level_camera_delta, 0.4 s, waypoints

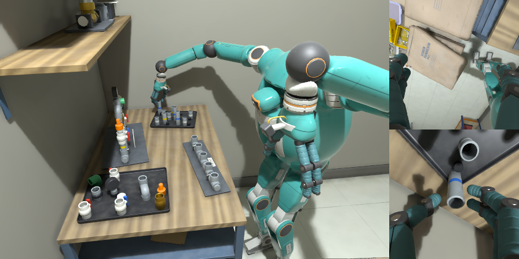R -238 658 1537, -16 98 13, -63 0 -78, 37, tips 0 -28 145, 12 26 147, -12 26 147. L 195 368 471, 0 100 0, -37 0 93, 126, tips 0 75 145, 12 -74 147, -12 -74 147. Base. Camera 745, -1 49 87, 100 3 0

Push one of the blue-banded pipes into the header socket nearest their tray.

R500500500500500500476t500513500i500487500m500487500 L500500500 B500500500
